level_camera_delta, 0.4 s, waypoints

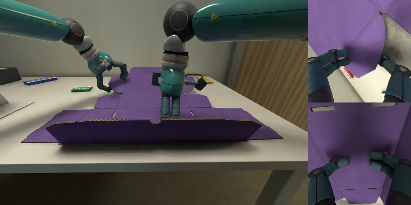R 28 194 304, -11 99 -1, 1 0 -100, 42, tips 0 -30 129, 12 29 130, -12 29 131. L -151 153 544, 41 80 44, -66 60 -46, 43, tips 0 31 129, 12 -30 131, -12 -29 131. Base. Head 0 24. Camera 197, 0 41 91, 100 0 0

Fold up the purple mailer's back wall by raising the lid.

R501510500501500501504t500500501i500508507m500500500 L500473495520501472501t500501501i500500500m500500500 B500500500
